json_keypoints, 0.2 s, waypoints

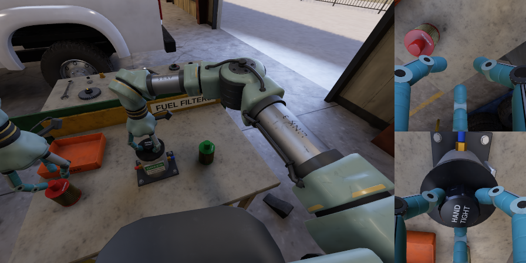R 490 112 159, 0 0 -100, -96 28 0, 42, tips 0 -28 146, 25 15 145, -25 15 146. L 365 345 223, 0 0 -100, 0 -100 0, 38, tips 0 27 147, 24 -14 146, -24 -14 146. Base. Camera 106 -9 608, 69 -10 -72, -15 -99 0
{"right": {"points": [489.7, 112.3, 279.2, 519.2, 103.2, 159.2, 460.1, 120.6, 159.2], "thumb": [0.0, -28.3, 145.6], "index": [24.6, 14.9, 145.5], "middle": [-25.2, 15.1, 145.8]}, "left": {"points": [365.6, 345.3, 342.9, 365.4, 315.9, 222.9, 365.1, 374.4, 222.8], "thumb": [0.0, 27.1, 146.9], "index": [23.6, -13.6, 146.5], "middle": [-23.6, -13.6, 146.5]}, "base": [0.0, 0.0, 0.000]}

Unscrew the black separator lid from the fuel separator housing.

{"right": {"points": [489.9, 112.7, 280.8, 512.0, 120.0, 160.8, 468.1, 104.5, 160.8], "thumb": [0.0, 2.9, 128.3], "index": [-12.5, -7.5, 118.1], "middle": [13.3, -7.8, 116.6]}, "left": {"points": [365.6, 345.1, 342.9, 365.3, 315.8, 223.0, 365.2, 374.3, 222.9], "thumb": [0.0, 27.3, 146.9], "index": [23.8, -13.3, 146.3], "middle": [-23.8, -13.3, 146.3]}}
